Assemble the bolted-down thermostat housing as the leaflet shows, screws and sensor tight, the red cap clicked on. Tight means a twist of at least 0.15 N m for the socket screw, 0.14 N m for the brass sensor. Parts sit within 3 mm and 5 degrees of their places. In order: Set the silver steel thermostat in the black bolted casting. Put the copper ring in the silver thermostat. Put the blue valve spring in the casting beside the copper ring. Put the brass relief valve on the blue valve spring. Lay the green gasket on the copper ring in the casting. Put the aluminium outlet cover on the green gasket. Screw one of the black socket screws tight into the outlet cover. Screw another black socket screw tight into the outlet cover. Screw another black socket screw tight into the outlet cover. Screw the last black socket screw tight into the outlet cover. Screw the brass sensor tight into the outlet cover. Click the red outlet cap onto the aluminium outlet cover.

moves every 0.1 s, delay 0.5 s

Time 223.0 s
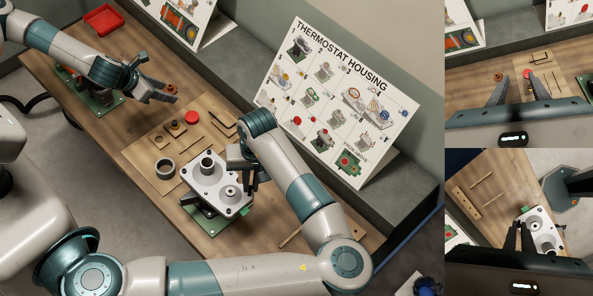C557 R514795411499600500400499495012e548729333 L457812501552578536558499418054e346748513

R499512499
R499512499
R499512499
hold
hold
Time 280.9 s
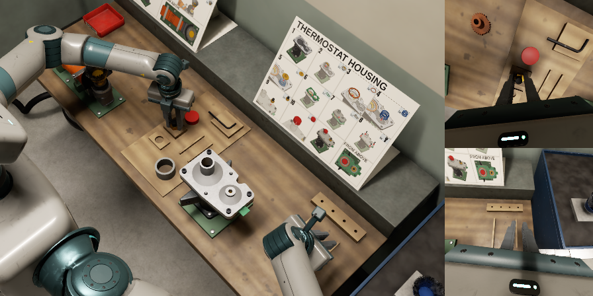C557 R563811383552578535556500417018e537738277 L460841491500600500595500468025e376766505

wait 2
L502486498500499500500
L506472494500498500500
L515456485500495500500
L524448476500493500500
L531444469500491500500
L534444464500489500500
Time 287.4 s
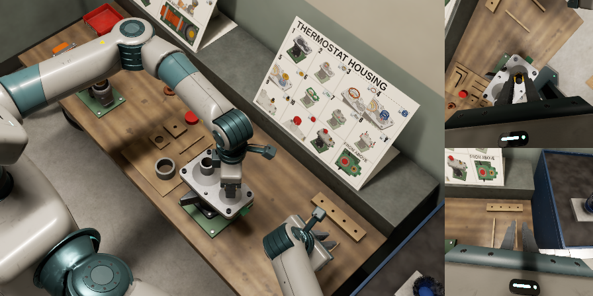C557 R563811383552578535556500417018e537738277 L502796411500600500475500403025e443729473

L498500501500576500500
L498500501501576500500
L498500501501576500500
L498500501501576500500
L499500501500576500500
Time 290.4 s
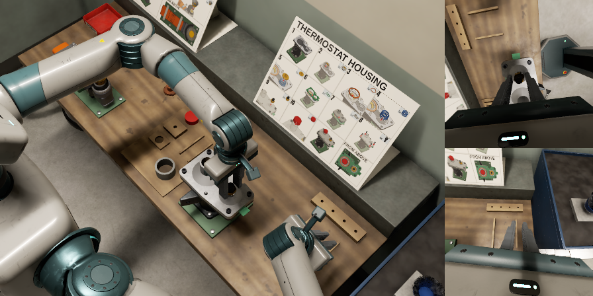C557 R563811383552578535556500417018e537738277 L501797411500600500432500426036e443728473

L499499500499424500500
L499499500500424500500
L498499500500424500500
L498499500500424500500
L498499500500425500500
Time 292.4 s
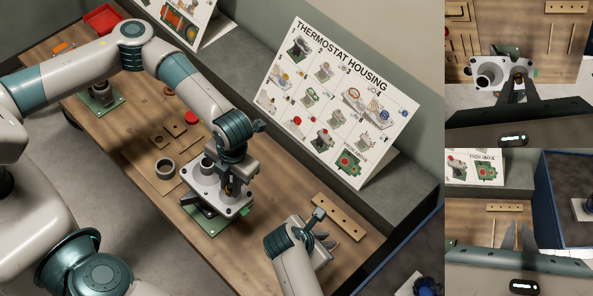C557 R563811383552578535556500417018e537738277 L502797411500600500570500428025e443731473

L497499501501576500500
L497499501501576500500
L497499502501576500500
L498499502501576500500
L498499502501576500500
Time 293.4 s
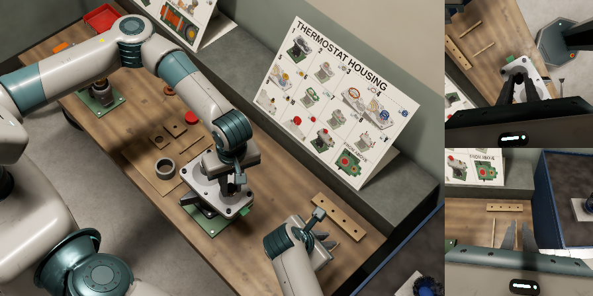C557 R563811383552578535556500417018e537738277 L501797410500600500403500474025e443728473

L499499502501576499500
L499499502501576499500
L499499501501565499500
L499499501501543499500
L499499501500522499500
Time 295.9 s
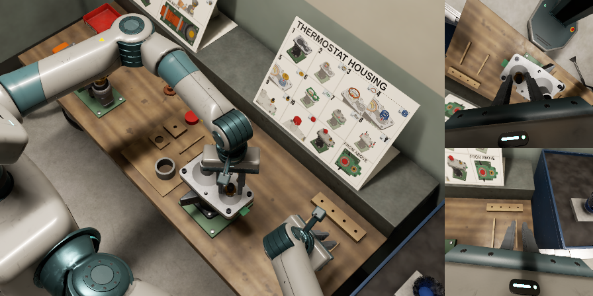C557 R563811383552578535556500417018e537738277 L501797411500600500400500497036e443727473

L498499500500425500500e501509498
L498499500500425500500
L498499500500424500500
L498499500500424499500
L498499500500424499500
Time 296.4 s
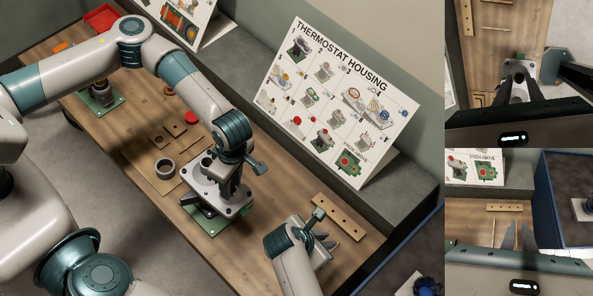C557 R563811383552578535556500417018e537738277 L501797411500600500453500412036e443728473

L498499500500424500500
L498499500500424500500
L499499500500424500500
L499499500500426500500
L499499500500443500500
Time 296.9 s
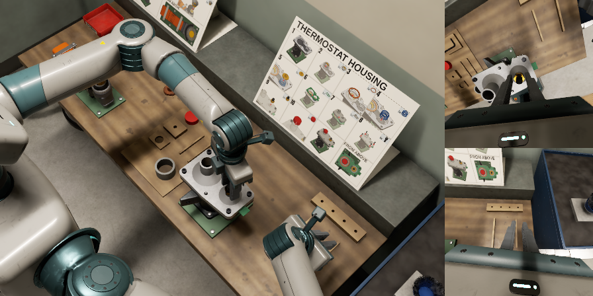C557 R563811383552578535556500417018e537738277 L501797411500600500560500420036e443731473

L498499500500467500478
L498499500500504500500
L499499500500536499500
L499499500500560500500
L498499500500571500500
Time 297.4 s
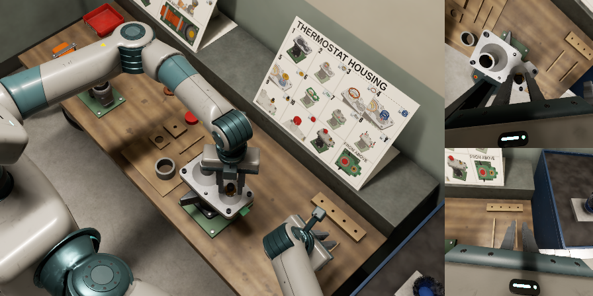C557 R563811383552578535556500417018e537738277 L501797411500600500600500501036e443733473

L498499500500574500500
L498499500500575500500
L498499500500576500500
L498499500500576500500
L498499500500576500500
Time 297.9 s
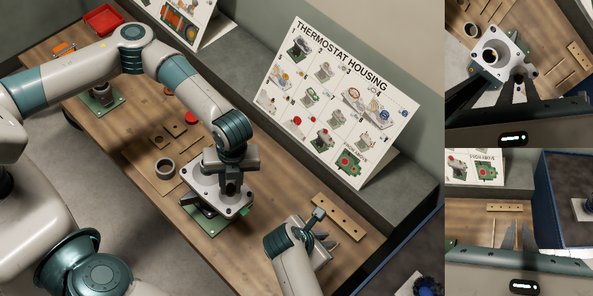C557 R563811383552578535556500417018e537738277 L501797411500600500600500498025e443733473

L497499500500576500500
L497499500500576500500
L497499501500576500500
L497499501501576500500
L497499501501576500500
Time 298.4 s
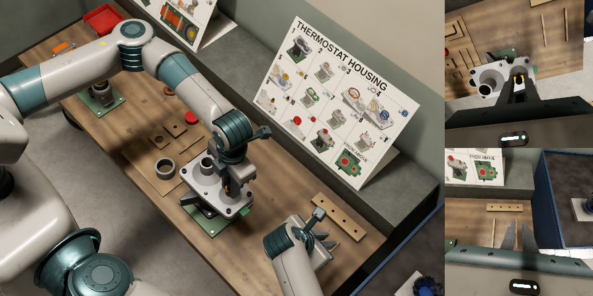C557 R563811383552578535556500417018e537738277 L502797411500600500550500413025e443731473

L497499501501576500500
L498499501501575500500
L498499502501575500500
L498499502501576500500
L498499502501576500500
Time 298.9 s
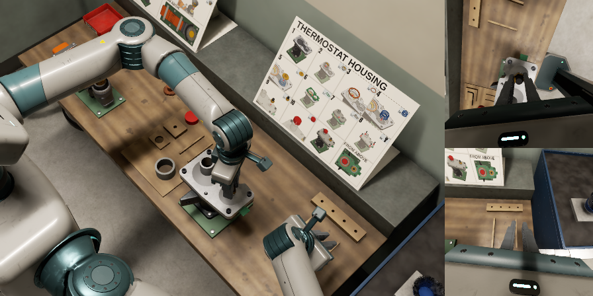C557 R563811383552578535556500417018e537738277 L502797411500600500450500413025e443729473

L498499502501576500500
L498499502501576500500
L499499502501576499500
L499499502501576499500
L499499502501575499500
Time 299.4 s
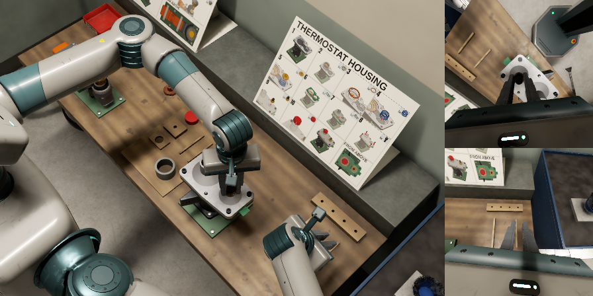C557 R563811383552578535556500417018e537738277 L501797411500600500400500498025e443728473

L499499501501575499500
L499499501501561500500
L499499501500539500511
L499499501500505499500
L499499500500472499500
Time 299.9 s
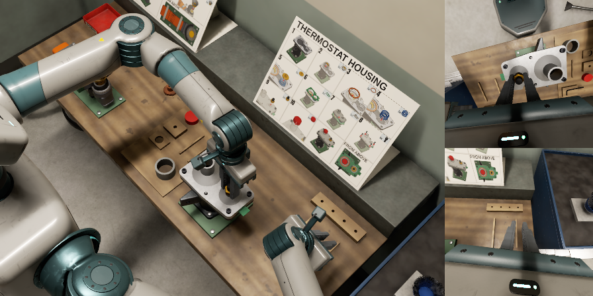C557 R563811383552578535556500417018e537738277 L501797411500600500448500586025e443727473

L499499500500447499500
L498499500500435500500
L498499500500430500500
L498499500500429500500
L499499500500428500500
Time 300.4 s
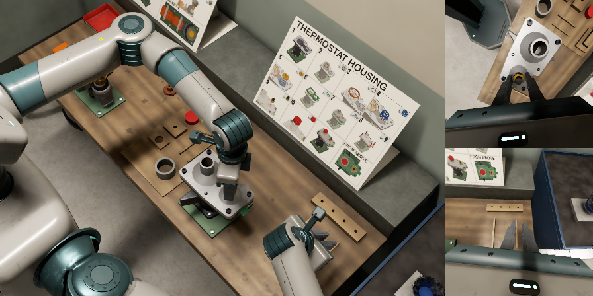C557 R563811383552578535556500417018e537738277 L501797411500600500517500599036e443726473

L499499500500428500500
L498499500500429500500
L498499500500429499500
L498499499500429499500
L499499500499428499500
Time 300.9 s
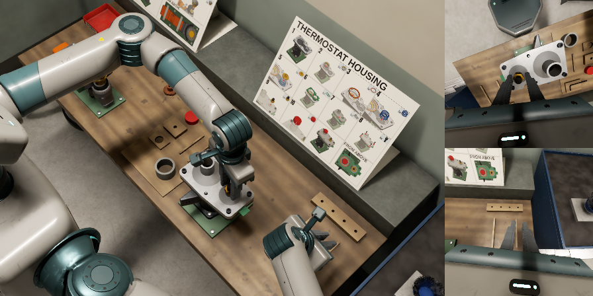C557 R563811383552578535556500417018e537738277 L501797411500600500433500574036e443727473

L499499500499428499500
L499499500499428499500
L498499500500428500500
L498499500500429500500
L498499500500442500500
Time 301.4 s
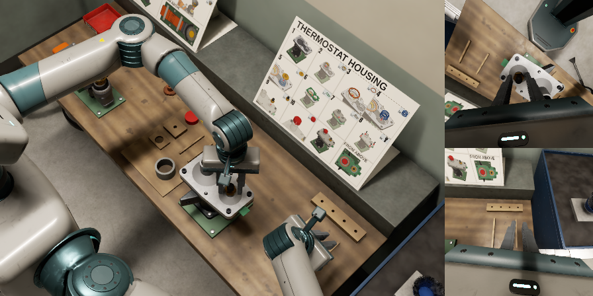C557 R563811383552578535556500417018e537738277 L501797411500600501401500485036e443727473

L498499500500463500500
hold
hold
hold
hold
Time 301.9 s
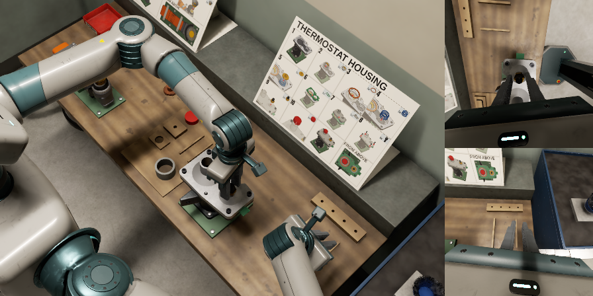C557 R563811383552578535556500417018e537738277 L501797411500600500449500414036e443729473

L499499500500523500478
L499499500500547500500
L499499501500566500500
L499499500500573499500
L499499500500575499500
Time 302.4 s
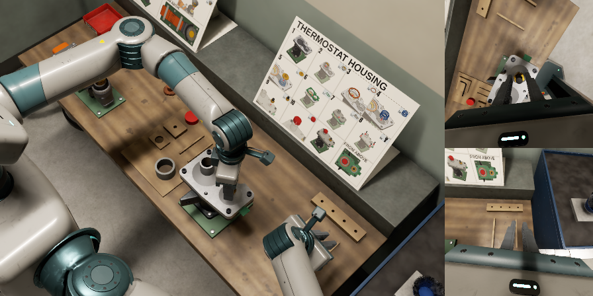C557 R563811383552578535556500417018e537738277 L501797411500600500479500402036e443729473

L499499500500576500500
L499499500500577500500
L499499500500577500500
L498499500500577500500
L498499500500577500500
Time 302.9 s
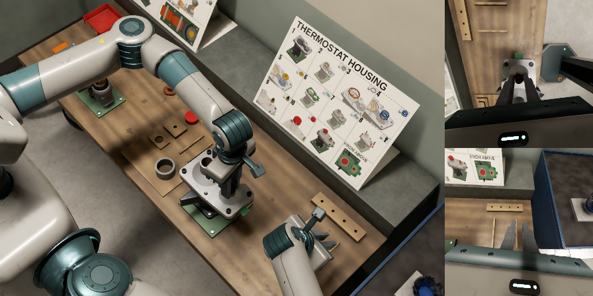C557 R563811383552578535556500417018e537738277 L501797411500600500422500437025e443728473

L498499500500576500500
L498499500500576500500
L498499500501576500500
L498499500500577500500
L498499500500577500500
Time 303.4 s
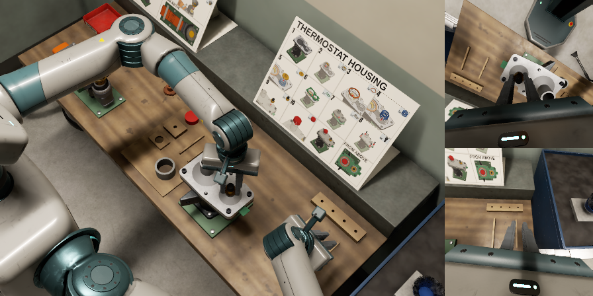C557 R563811383552578535556500417018e537738277 L501797411500600500407500536025e443727473

L498499501500573500500
L498499501500553499500
L498499501500531499500
hold
L498499501501506500500
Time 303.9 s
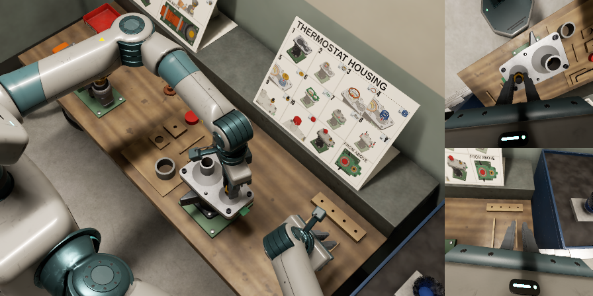C557 R563811383552578535556500417018e537738277 L502797411500600500484500599025e443726473

hold
hold
L498499501500501500510
L498499501500501500509
hold
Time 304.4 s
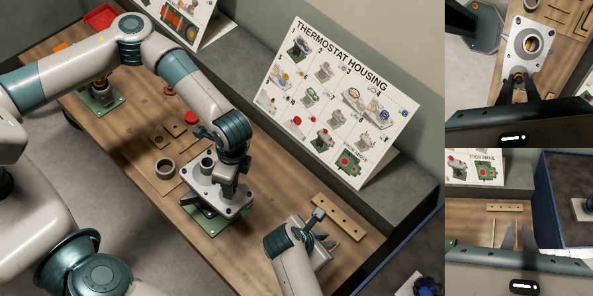C557 R563811383552578535556500417018e537738277 L501797411500600499539500592027e443726474

hold
L499492499
L499479499501498500500
L496464504501488501500
L492451513501473503500
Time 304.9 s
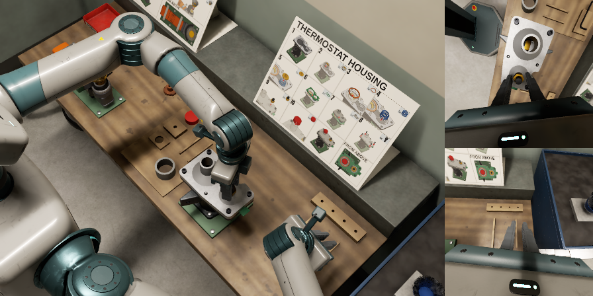C557 R563811383552578535556500417018e537738277 L501797411500600500540500592037e443726474

L487449525501460506500
L482456538500452507500
L478470546499449508503
L476482551498448508500
L475492551497448508503
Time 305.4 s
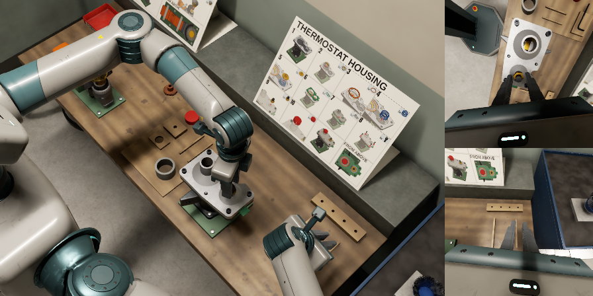C557 R563811383552578535556500417018e537738277 L501793411500600501538500593036e443723473

L476498550496447508500
L478504548495447507503
L479507547494447507500e459510533
L481510546494448506500e456511532
L481513545493448505500e451511532
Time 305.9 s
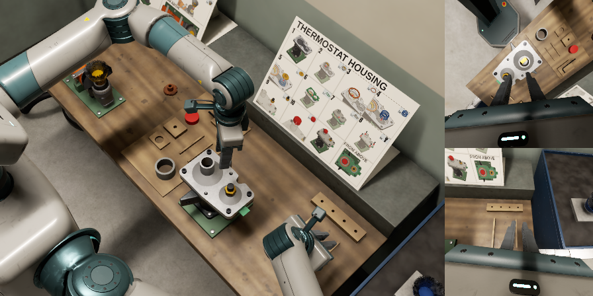C557 R563811383552578535556500417018e537738277 L495778425491600498477500597039e436714482

L483515544492448503505
L484516543492447502500
L485518542492447500500
L486520542492447499500
L487522542492447498505
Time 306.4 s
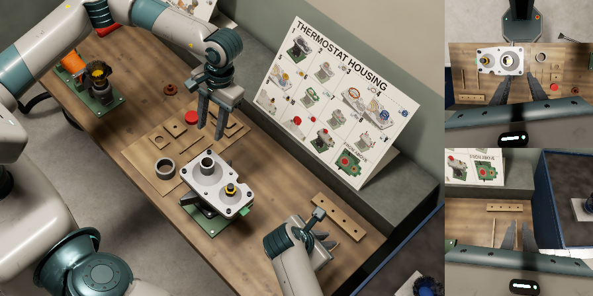C557 R563811383552578535556500417018e537738277 L487779447489598481414500552045e416717498

L488523542492447497500
L489526543493448496500
L489528543493448495500e442517511
L490531543494448493500
L490534542495447493500
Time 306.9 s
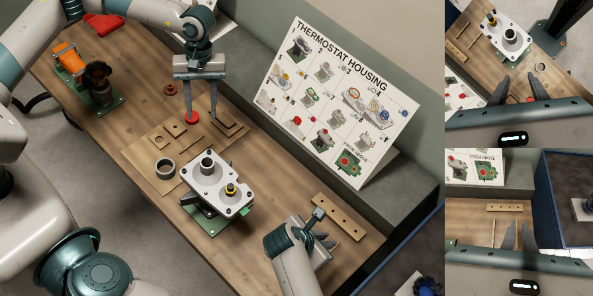C557 R563811383552578535556500417018e537738277 L482787464507595468402501481055e393724510

L490537541496447492503
L490541540497447492500
L490545538498448491500
L491548534499449491500
L492550529501451491500
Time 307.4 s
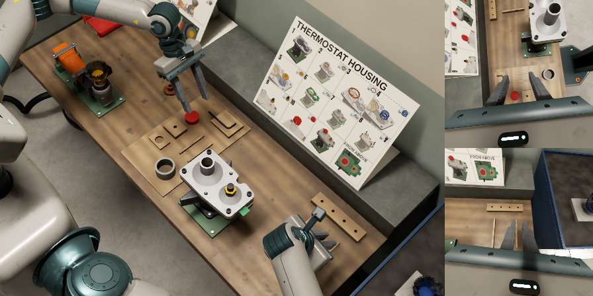C557 R563811383552578535556500417018e537738277 L479798481534590474439500421055e370731515

L494549523502454492500
L496545517502461493500
L497536511502469494500
L497526506502479496500e510530490
L498514503502488498500e508517494
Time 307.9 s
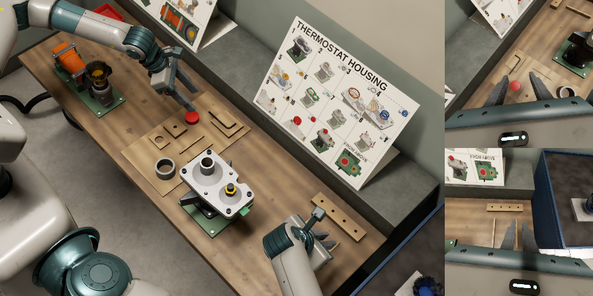C557 R563811383552578535556500417018e537738277 L476814495551586500499500400058e359741514

L498506501501494499500e507507497
hold
hold
hold
hold
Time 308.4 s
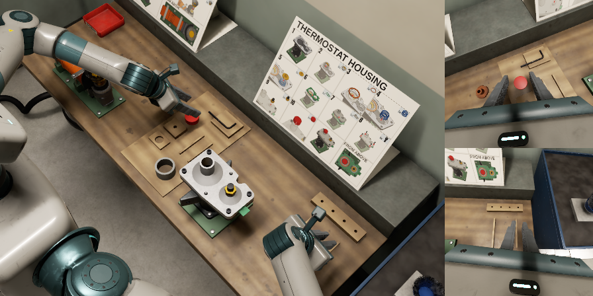C557 R563811383552578535556500417018e537738277 L474831502551581528549499413058e361760509

hold
hold
L500499500
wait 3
L500507499
L501516499
L502522499
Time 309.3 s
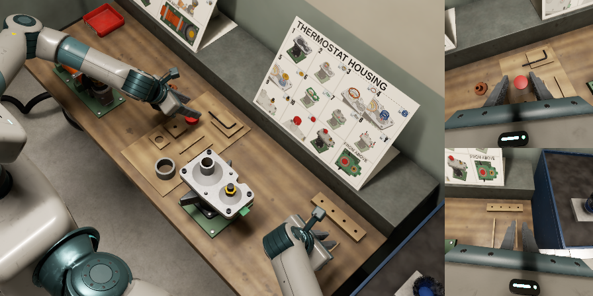C557 R563811383552578535556500417018e537738277 L474832502551581531552500415058e361760509

L501523500
L500521500
L499517500501500500500
L499511499
hold
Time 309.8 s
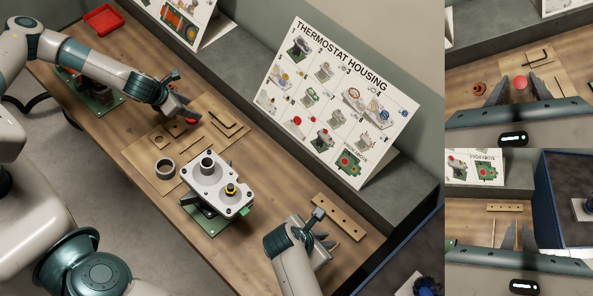C557 R563811383552578535556500417018e537738277 L475835502551581530552500415058e362762509

hold
hold
L498499500500500500472
hold
hold
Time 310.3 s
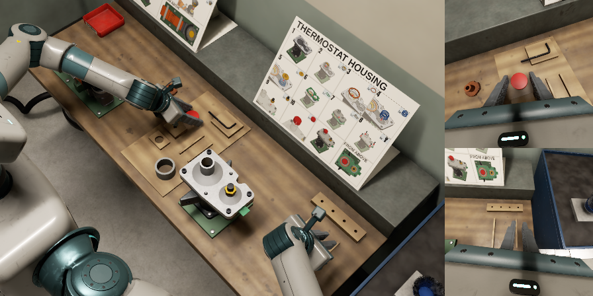C557 R563811383552578535556500417018e537738277 L475843502551581531552500414058e363767507

L499499500
hold
hold
L500487494500501500500e504492503
L501474487e505488505
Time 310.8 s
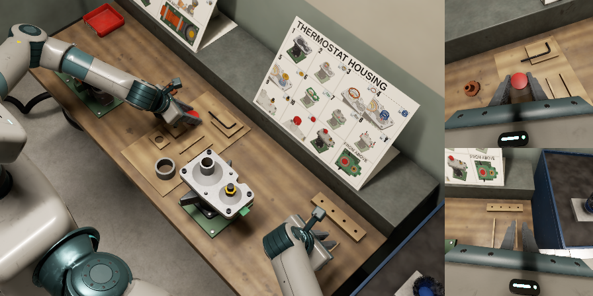C557 R563811383552578535556500417018e537738277 L475843502550581531552500414044e363767507

L503459473500503500500e508483507
L505452461500505500500e513483506
L507447452500507500500e518482506
L508447448500508500500e523482505
L509447446500509500500
L509448445500509500500
L510448444500510501500
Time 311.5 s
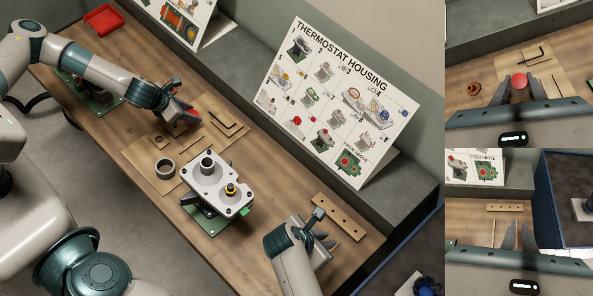C557 R563811383552578535556500417018e537738277 L476835498551580530550500414044e363764508

L509449444500510501500e539479500
L510449444500510500500e542478498
L510450443500510500500e545477496
L511452442500510500500e549476493
L511453441500510500500e553474489
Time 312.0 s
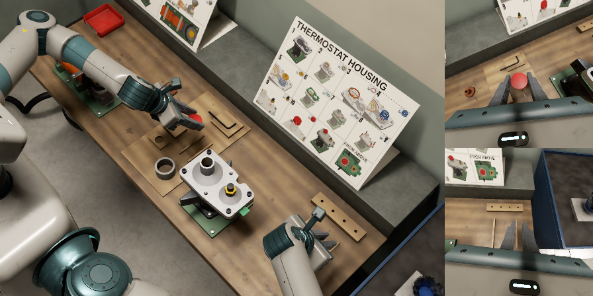C557 R563811383552578535556500417018e537738277 L479812475555580524539501408044e375756510

L512454440500509500500e556473486
L512458439500508500500
L511467441500508500500
L510479447500507500500
L507494461
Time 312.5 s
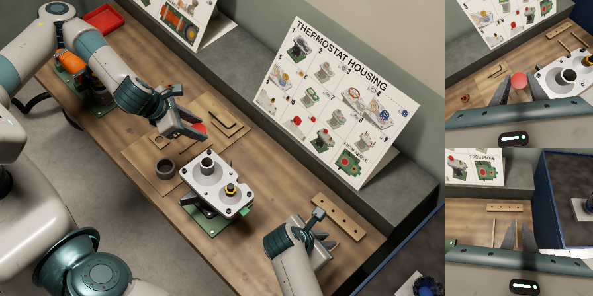C557 R563811383552578535556500417018e537738277 L483795454557580517527501404044e389749508

L504506476499503500500
L501509489499502500500
L499506496
hold
hold
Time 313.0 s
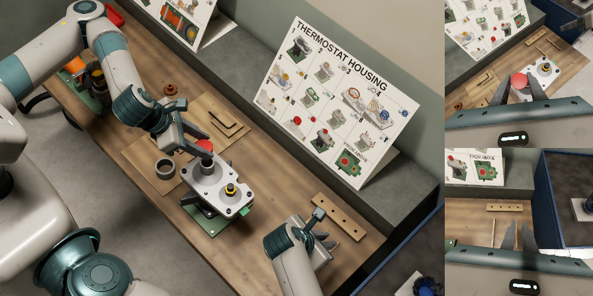C557 R563811383552578535556500417018e537738277 L488781430558580511516501401044e414740499

hold
hold
hold
hold
L500506501
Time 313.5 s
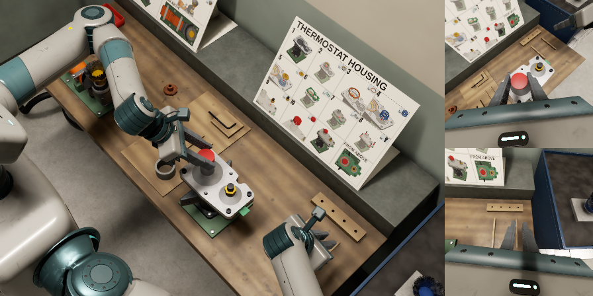C557 R563811383552578535556500417018e537738277 L489784427559581509515501401044e415742497

L501513501
L501517501e497510499
L500515501
L499514501
L499513499
L499513499
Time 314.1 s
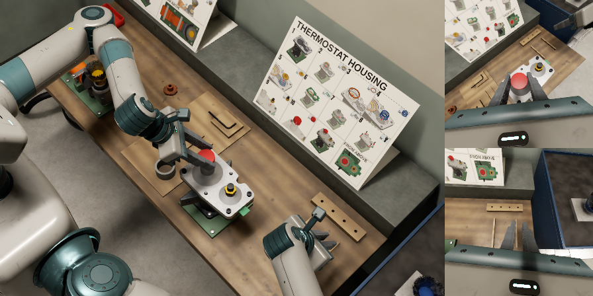C557 R563811383552578535556500417018e537738277 L489785427558581509515500401044e415743497

L499511499
L498510499
hold
L499509499
hold
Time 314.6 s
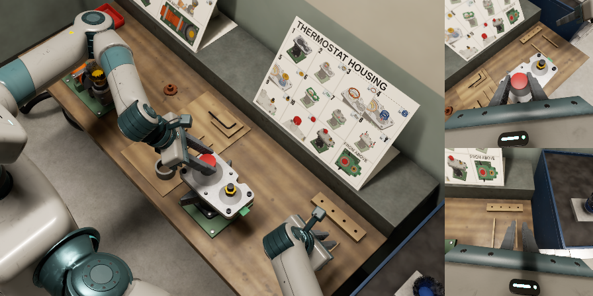C557 R563811383552578535556500417018e537738277 L489791428558581509515501401044e414746497

hold
L499506499
L499502499
L499499499
L499497499
hold
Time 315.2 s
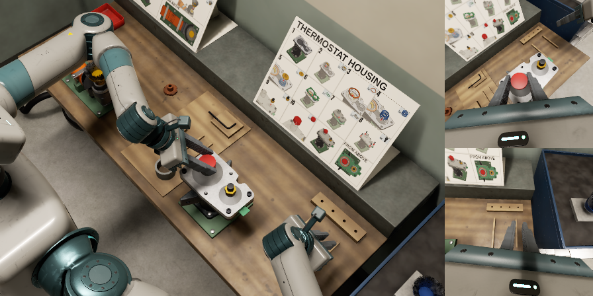C557 R563811383552578535556500417018e537738277 L489791428560580509515501401045e413748497

L499496499
hold
hold
L499496499500500500514
hold
hold
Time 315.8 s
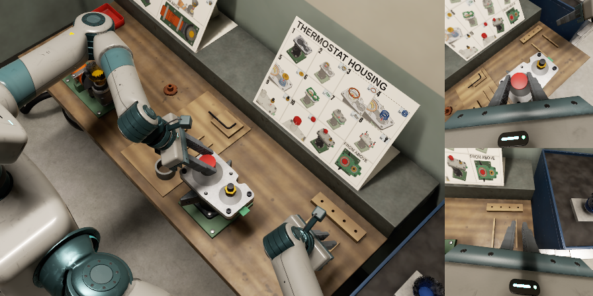C557 R563811383552578535556500417018e537738277 L489791428558581509515501401044e414747497

hold
L498498501
L496488504
L493477511500498499500
L486475528500495499500e478480517
L477481546500491499500
L471493561500489499500
